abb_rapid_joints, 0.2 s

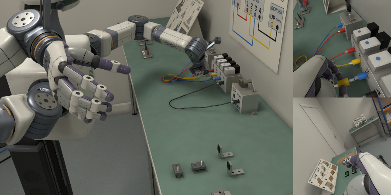R joints 53 124 3 138 76 -89 146, 343 -429 503, 94 -6 -35, -4 -100 7, 96, tips 15 -12 123, 21 106 124, 4 106 125, -13 107 122, -28 104 102. L joints 81 68 -89 106 53 -101 157, 527 460 60, 40 2 -92, 36 -92 13, 2, tips 17 -34 106, 18 -58 108, 6 -45 62, -10 -43 55, -22 -42 51. Torso joints 655. Base. Camera 467 -868 734, -15 85 -50, 99 13 -7
T_ROB_R: MoveAbsJ [52.7,123.6,3.3,137.8,76.0,-88.5,145.6], vmax, fine, tool0;
T_ROB_R: g_MoveTo 96.0;
T_ROB_R: Set_thumb [14.9,-11.9,123.1];
T_ROB_R: Set_index [21.1,105.6,124.2];
T_ROB_R: Set_middle [3.9,106.2,125.3];
T_ROB_R: Set_ring [-12.6,106.7,121.6];
T_ROB_R: Set_little [-28.1,104.4,102.2];
T_ROB_L: MoveAbsJ [81.0,68.3,-89.0,106.1,53.2,-100.8,156.7], vmax, fine, tool0;
T_ROB_L: g_MoveTo 2.4;
T_ROB_L: Set_thumb [17.1,-34.0,105.9];
T_ROB_L: Set_index [18.3,-57.6,108.1];
T_ROB_L: Set_middle [6.2,-45.3,61.9];
T_ROB_L: Set_ring [-10.4,-42.8,55.4];
T_ROB_L: Set_little [-22.1,-42.3,50.5];
Set_torso [654.8];
Set_base [0.0,0.0,0.0];

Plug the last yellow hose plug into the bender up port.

T_ROB_R: MoveAbsJ [52.8,123.6,3.2,137.9,76.0,-88.5,145.5], vmax, fine, tool0;
T_ROB_L: MoveAbsJ [83.0,61.6,-90.8,105.8,55.1,-102.3,160.9], vmax, fine, tool0;
T_ROB_L: g_MoveTo 0.0;
T_ROB_L: Set_thumb [18.3,-43.2,100.9];
T_ROB_L: Set_index [20.4,-47.1,101.9];
T_ROB_L: Set_middle [6.2,-44.6,62.6];
T_ROB_L: Set_ring [-10.6,-42.4,55.5];
T_ROB_L: Set_little [-21.7,-42.3,50.5];
